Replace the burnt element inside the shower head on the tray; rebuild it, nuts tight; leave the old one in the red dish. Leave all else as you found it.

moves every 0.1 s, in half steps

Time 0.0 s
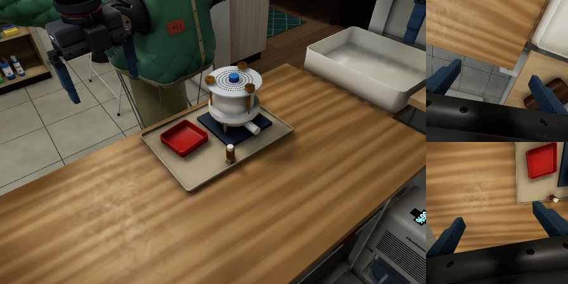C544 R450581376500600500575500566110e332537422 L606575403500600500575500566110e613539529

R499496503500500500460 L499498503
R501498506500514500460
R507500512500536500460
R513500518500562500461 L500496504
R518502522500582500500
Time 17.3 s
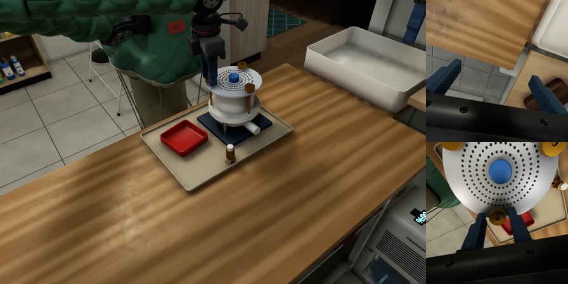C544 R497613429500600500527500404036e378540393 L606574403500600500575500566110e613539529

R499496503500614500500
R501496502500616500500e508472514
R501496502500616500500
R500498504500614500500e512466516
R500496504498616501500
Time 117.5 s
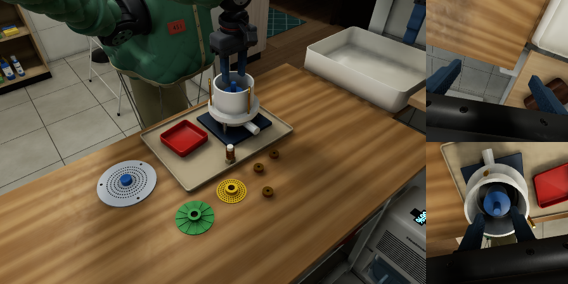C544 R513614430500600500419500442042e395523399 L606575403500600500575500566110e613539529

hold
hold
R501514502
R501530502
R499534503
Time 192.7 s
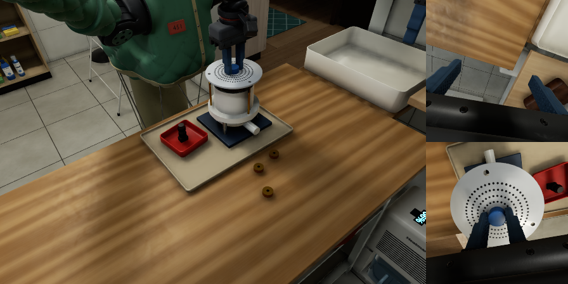C544 R513608430501600501419501442027e393522400 L607575404500600500575500566110e613539529

hold
hold
hold
R499514503
R499528503
R499530503
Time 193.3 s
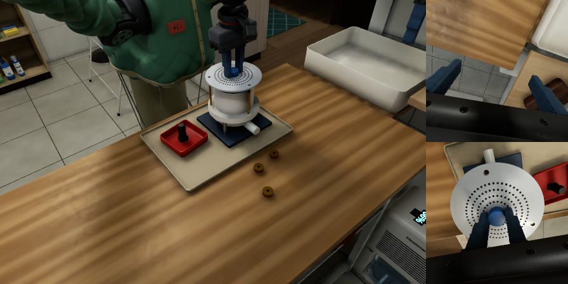C544 R513611430501600501419501442027e394522400 L606575404500600500575500566110e613539529

R501522502
R499512503
hold
hold
hold
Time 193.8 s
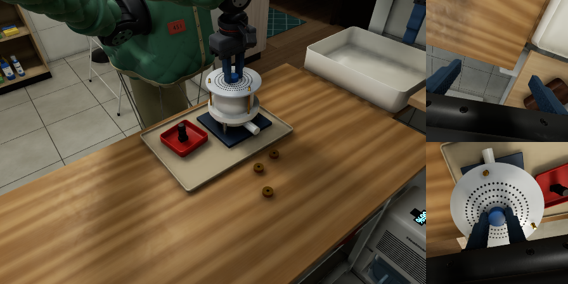C544 R513614430501600501419501442027e395523399 L606575404500600500575500566110e613539529

R502500503500500500519
hold
hold
R499498503
R499492503
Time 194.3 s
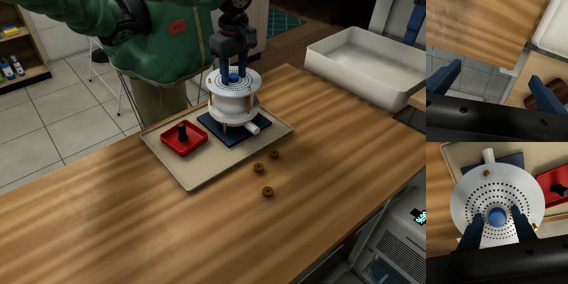C544 R513614430500600501419501442046e395523399 L607575403500600500575500566110e613539529

R499476503e504506495
R502458499e501502497
R505452485500494500500e499504498
R509456464500488500500e501508495
R517470431500482500500e507522484
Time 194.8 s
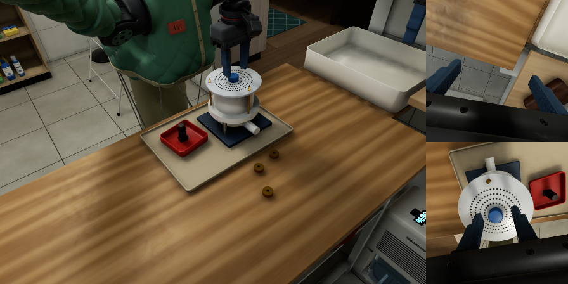C544 R514605424501600501422501437046e393523400 L606575404500600500575500566110e613539529

R525484403500476500500e514532473
R530504386500470500500e523544465
R530518379498464501500e529548464
R528534380497458499500e534554463
R528544385497454499500e538556463
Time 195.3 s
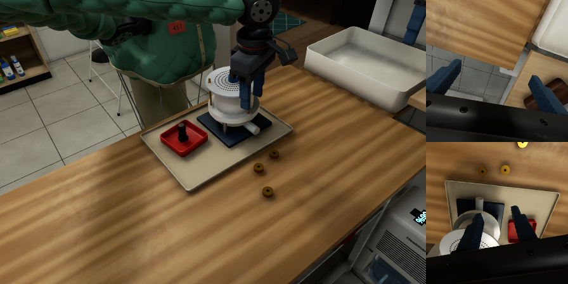C544 R522609394500600501446501416046e395533393 L607575403500600500575500566110e613539529

R528556392499452498500e543556462
R527568397497452499500e547558462
R523584407497454499500e548562464
R521596419498458501500e548564467
R515602440500464500500e545562470
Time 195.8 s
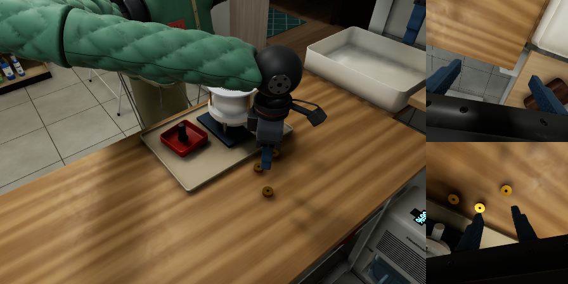C544 R528630369499600501483501401046e404547384 L606575403500600500575500566110e613539529

R511600461499472498500e543542479
R505582481497478499500e540516490
R501554495497484499500e536508494
R501524502
hold
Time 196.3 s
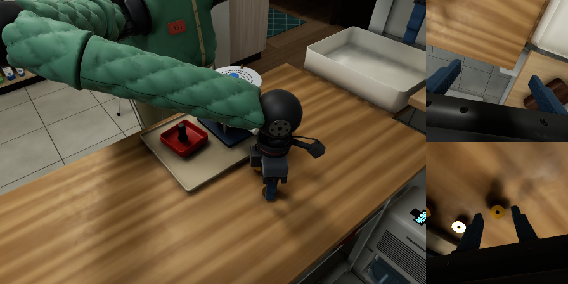C544 R529646364500600501498501400046e409551382 L607575404500600500575500566110e613539530

R501498502
hold
R501498502
R499508503
R499518503
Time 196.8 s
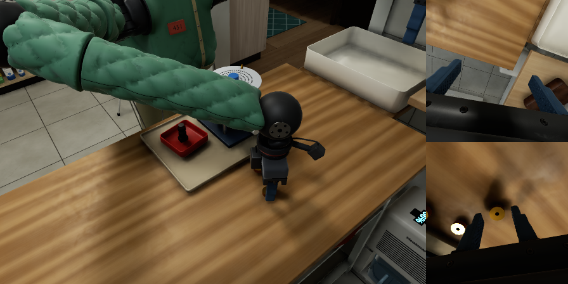C544 R529648364500600501497501400046e409552382 L606575404500600500575500566110e613539529

R499520503
R499514503
R499506503
hold
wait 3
R499498503500500500467
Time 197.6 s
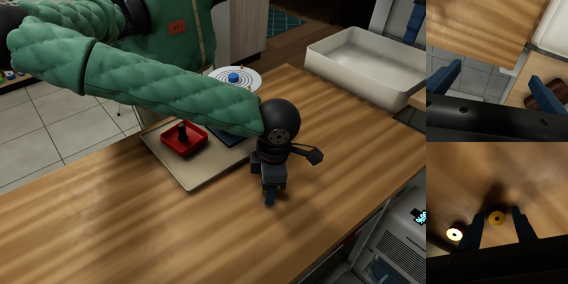C544 R529651364500600501497501400046e410553382 L606575404500600500575500566110e613539529

hold
hold
hold
hold
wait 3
R501482502
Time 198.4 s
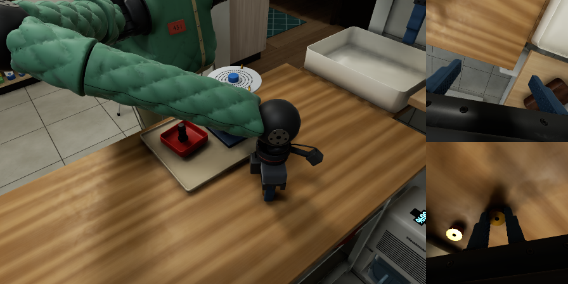C544 R529651364500600501497501400025e410553382 L606575404500600500575500566110e613539529

R500464504500496500500
R497440511500474500500e498498501
R491424520500448500500e489498502
R482412536500420500500e477494505
R473406556500400500500e471492506
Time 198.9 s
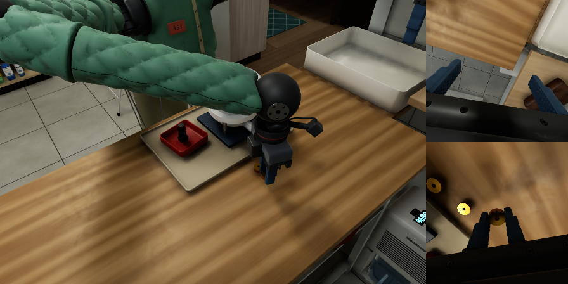C544 R527637368500600501531501405025e405550383 L606575403500600500575500566110e613539529

R465408570500392500500e462494507
R463420578500392500500e464498506
R461426582500392500500e465502505
R458432586501392502500e470504504
R459436590501392502500e470504504
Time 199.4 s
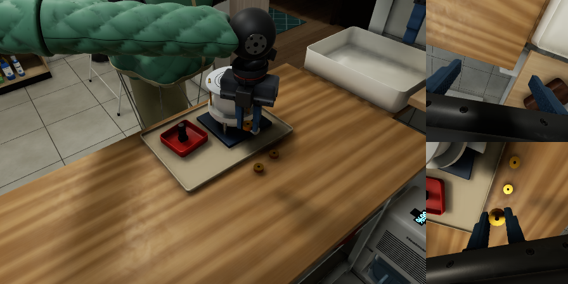C544 R517616388500600500597500474025e391548386 L606575404500600500575500566110e613539529

R456442594501390502500e474506504
R455446595501390502500e474506504
R452448599501390502500e476506503
R452454599501392502500e480506502
R452460599501390502500e484510500
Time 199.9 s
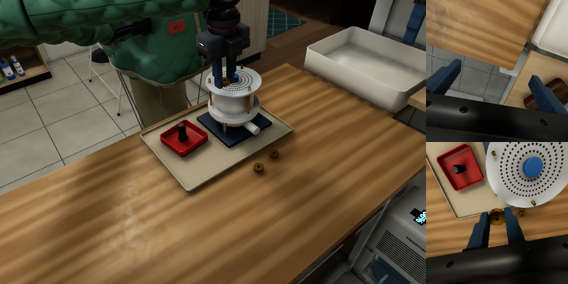C544 R505603412500600499575501566025e381548388 L606575404500600500575500566110e613539529

R457472591501390502500e489514497
R467486576501394502500
R478502553503410501500e497498502
R487512533503430501500e498498501
R493510516500460500500
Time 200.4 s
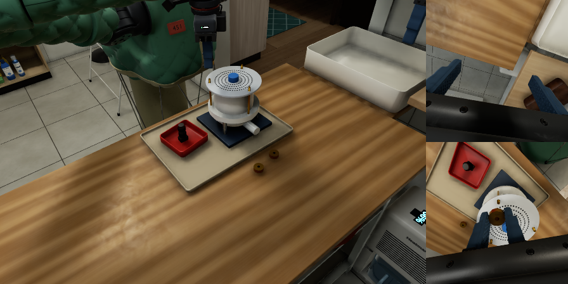C544 R497601428500600500499500600025e377549389 L606575404500600500575500566110e613539529

R499502505500486500500
hold
hold
R500514504
R500532504
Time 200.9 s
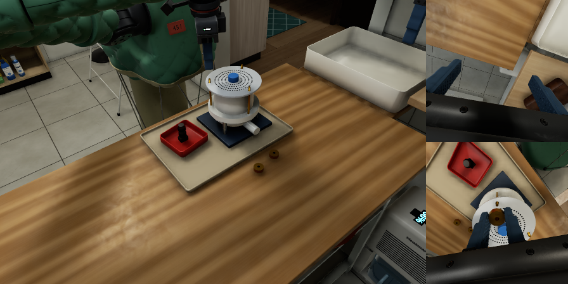C544 R497603429500600500492500600025e377549389 L606575404500600500575500566110e613539529

R501544502
R501542502e509506495
R499532503e507496500
R500520504e507492500
R500508504e506496499
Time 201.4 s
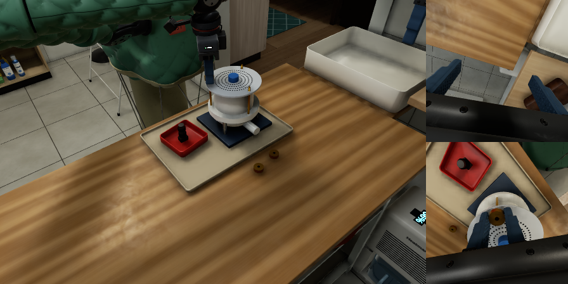C544 R497613428500600500492500600025e378550389 L606575403500600500575500566110e613539529

hold
hold
hold
R499498503500544500500
R499498503500588500500e506482506
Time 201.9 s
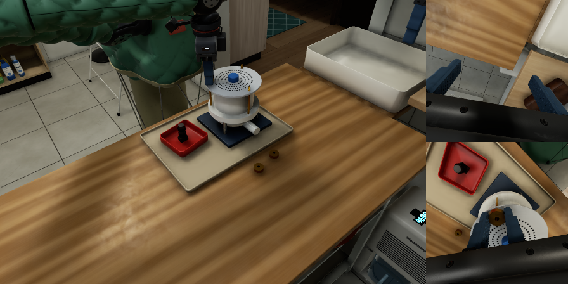C544 R497613428500600500513500599025e378548390 L606575403500600500575500566110e613539529

R499498503498608501500
R499498503500612500500e510480508
R499498503500610500500
R499498503500610500500e509476511
R499498503498612501500
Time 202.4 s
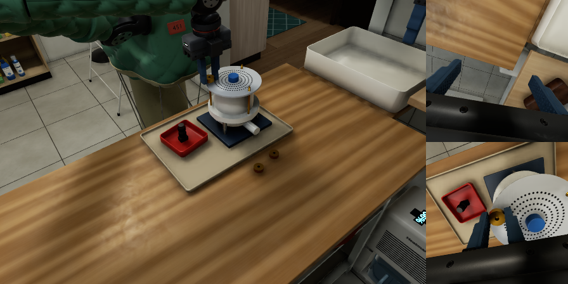C544 R497613428500600500590500543025e377541393 L606575404500600500575500566110e613539529

R499498503498612501500e512472512
R499498503500610500500
R499498503500608500500
R499498503500608500500e515468517
R499498503500612500500
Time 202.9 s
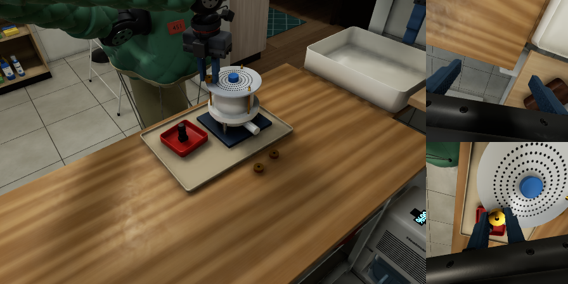C544 R497613428500600500585500447025e377532398 L606575404500600500575500566110e613539529

R499498503500612500500e513468518
R499498503499610503500
R499498503501612502500e518460522
R500498504500612500500
R499498503500610500500e519456528
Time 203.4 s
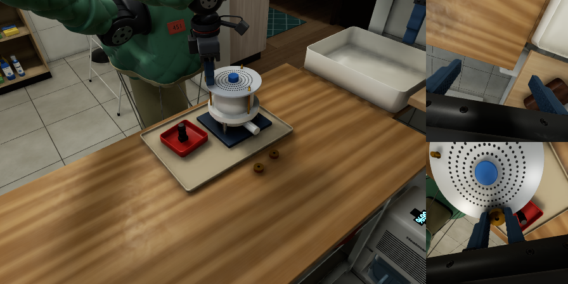C544 R497613428500600501501501400025e378521406 L606575403500600500575500566110e613539529

R499498503500612500500
R499498503500610500500e524450537
R500498504501610502500
R500498504501608502500e533446543
R500498504500610500500
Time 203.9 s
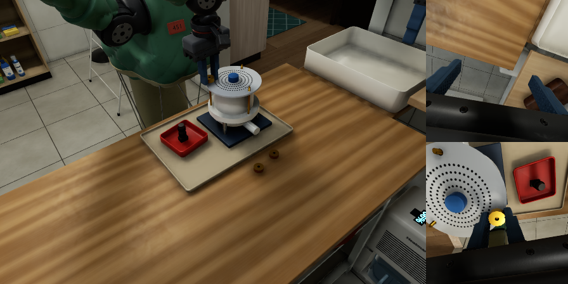C544 R497613428501600501416501445025e381506418 L606575403500600500575500566110e613539529

R500498504498610501500
R499496503498610501500e548436560
R499496503500610500500e541452548
R499496503500612500500e529476520
R499496503500612500500e521496499
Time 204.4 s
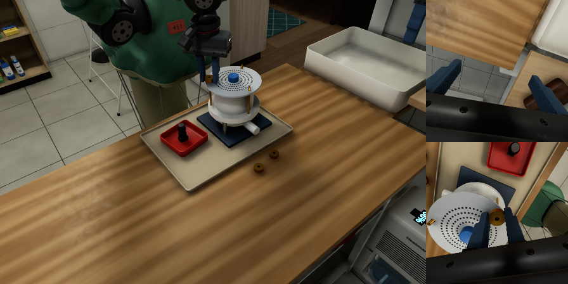C544 R497613428501600500409501541025e388492432 L607575404500600500575500566110e613539529

R499496503500602500500e517504490
R500496504500566500500e516504488
hold
hold
hold
R499496503500500500512
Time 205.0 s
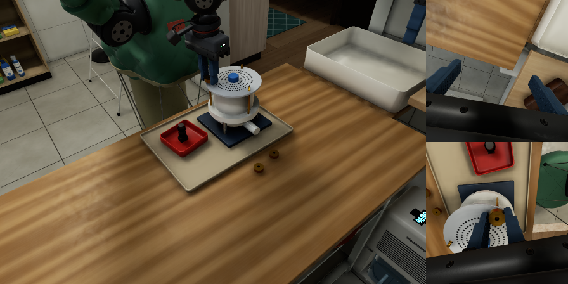C544 R497613428501600499431501573025e388492432 L606575403500600500575500566110e613539529

hold
hold
hold
R501498502500476500500
R502498503500430500500
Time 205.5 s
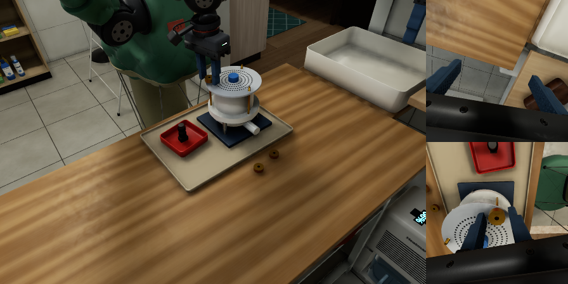C544 R497613429501600500423501564037e387493431 L606575404500600500575500566110e613539529

R499498503500396500500e482572420
R499498503500386500500
R498498501500386500500e488574426
R500498504500384500500
R500498504500386500500e495568438
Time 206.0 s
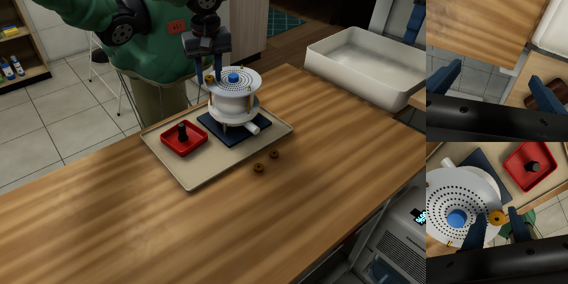C544 R497613428501600500406501466037e380510414 L606575403500600500575500566110e613539529

R500498504500384500500
R499498503500384500500e500562449
R499498503500386500500
R499498503500386500500e504554460
R500496504500384500500
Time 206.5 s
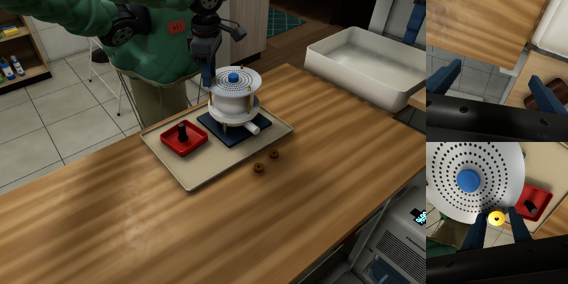C544 R497613428500600501482501402037e378525403 L606575403500600500575500566110e613539529

R500498504500386500500e507548465
R502498503500384500500
R499498503500384500500e508546467
R499496503500382500500
R499498503500382500500e507542473
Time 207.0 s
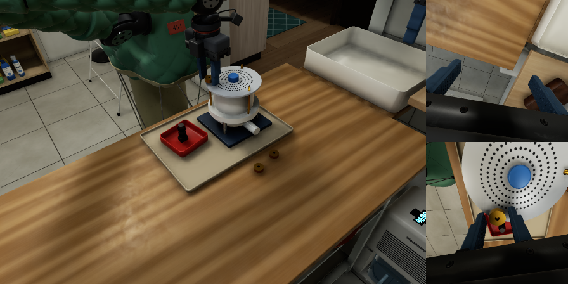C544 R497613428499600500576500436037e377536396 L606575403500600500575500566110e613539529

R502498503500386500500
R499498503500384500500e510538478
R499496503500384500500
R499498503500384500500e510538478
R502498503500384500500
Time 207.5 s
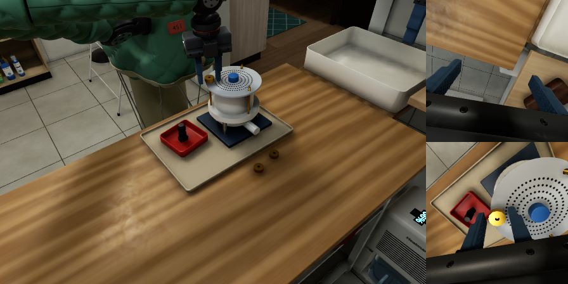C544 R497613429500600500594500534037e377544391 L606575404500600500575500566110e613539529

R501498502501408502500e510530482
R499496503500454500500
hold
hold
hold
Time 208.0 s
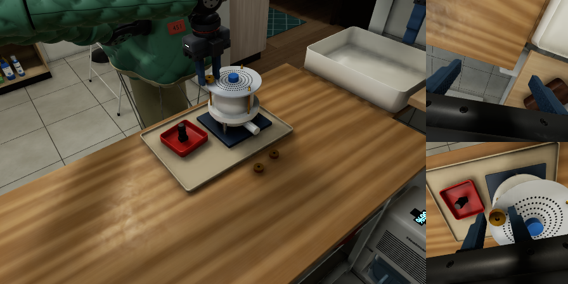C544 R497613429500600500579500561037e378548390 L606575404500600500575500566110e613539529

R501498502500500500477
hold
hold
hold
R499498503498526501500
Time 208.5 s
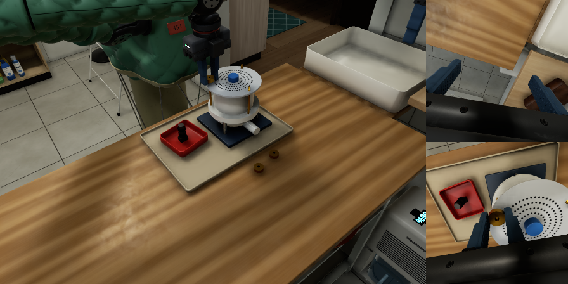C544 R497613428500600500580500560025e378548390 L606575404500600500575500566110e613539529

R499498503500570500500e510484505
R499498503500602500500e507480508
R499498503500614500500
R499498503500618500500e510472513
R499498503500618500500
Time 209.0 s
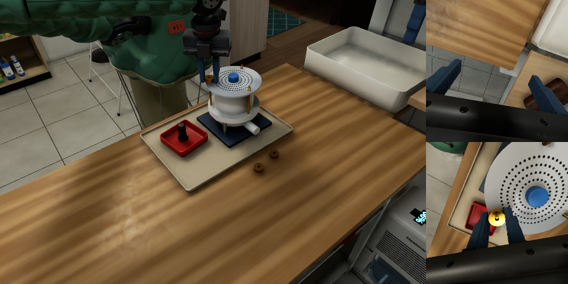C544 R497613428500600500595500470025e377541393 L606575404500600500575500566110e613539529

R499496503500616500500e510472513
R499496503501612502500
R499496503501616502500e511470514
R500496504500616500500
R499496503500614500500e511466519
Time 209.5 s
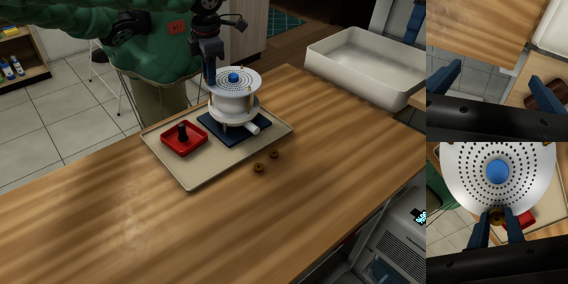C544 R497613428500600501523501403025e377532398 L606575403500600500575500566110e613539529

R499496503501616502500
R499496503501616502500e516460523
R500496504500616500500
R500496504498618501500e519454528
R500496504500618500500
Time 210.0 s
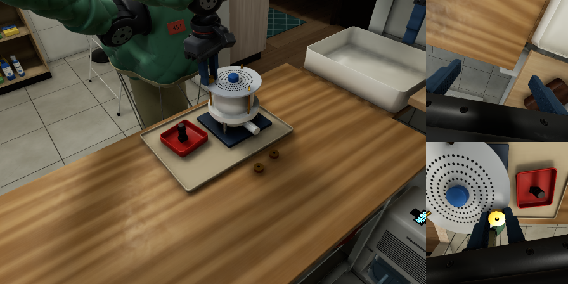C544 R497614428501600501427501432025e378520406 L606575403500600500575500566110e613539529

R499496503500616500500
R499496503501614502500e528442539
R499496503501616502500e532442541
R500496504498618501500
R500496504498614501500e541436557
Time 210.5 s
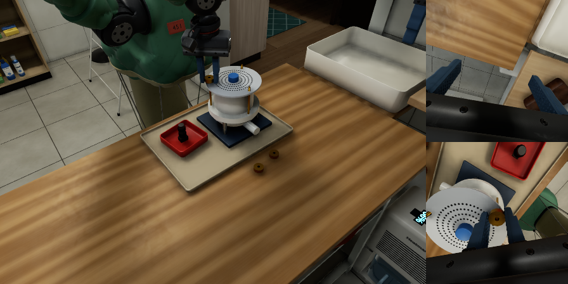C544 R497614428501600500405501530025e382504419 L606575403500600500575500566110e613539529

R499496503498614501500
R499496503500588500500
R499496503500548500500
hold
hold
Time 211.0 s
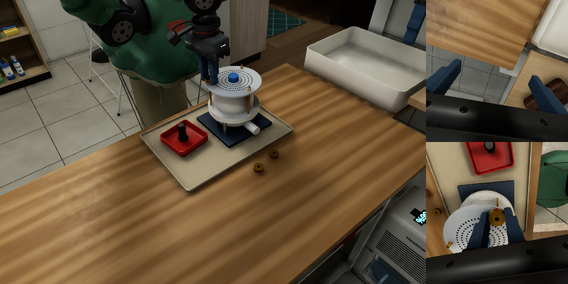C544 R497614428501600500431501573025e387493431 L607575403500600500575500566110e613539529

hold
hold
R499496503500500500511
hold
hold
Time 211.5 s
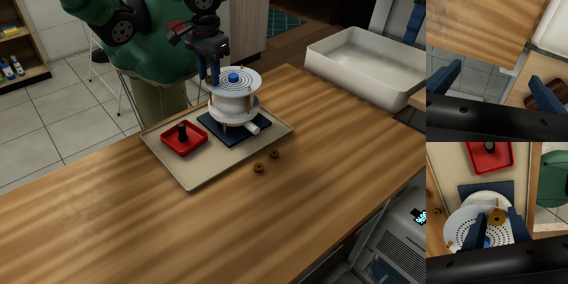C544 R497613428501600500431501573036e387493431 L606575404500600500575500566110e613539529

hold
R502496503500492500500
R502496503500452500500e500536453
R499498503500412500500e486564427
R498500501500390500500
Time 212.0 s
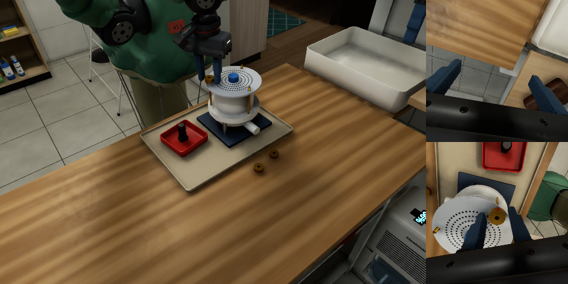C544 R497613429501600500408501539036e384499424 L607575404500600500575500566110e613539529

R499498503500386500500e488574426
R500496504500382500500
R500496504500384500500e495568438
R500498504500384500500
R500498504500384500500e501562448
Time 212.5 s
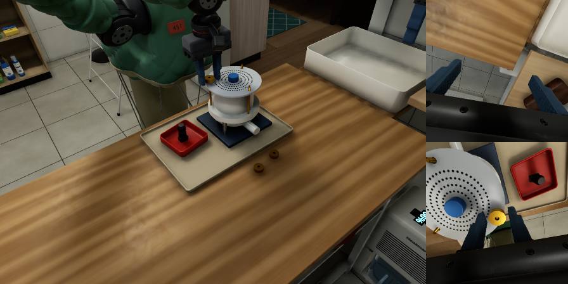C544 R497613429500600501421501438036e379516409 L607575404500600500575500566110e613539529

R499498503499386498500
R499498503499386498500e503554458
R499498503500386500500
R500498504500384500500e509548464
R502496503500386500500
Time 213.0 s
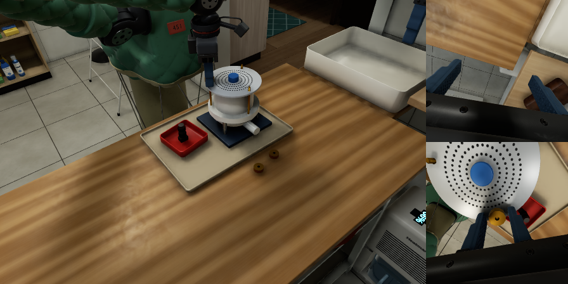C544 R497613429500600501513501401036e377529400 L606575404500600500575500566110e613539529

R499498503500384500500e509546469
R499498503500384500500
R499498503500384500500e508544472
R501496502500384500500
R499498503500382500500e512540477
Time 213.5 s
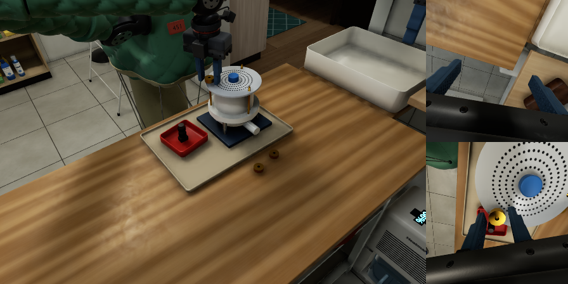C544 R497613428500600500593501462036e377539394 L606575403500600500575500566110e613539529

R500498504500384500500
R499498503500384500500e511536479
R501496502500386500500
R499498503500394500500e510532482
R500496504500432500500
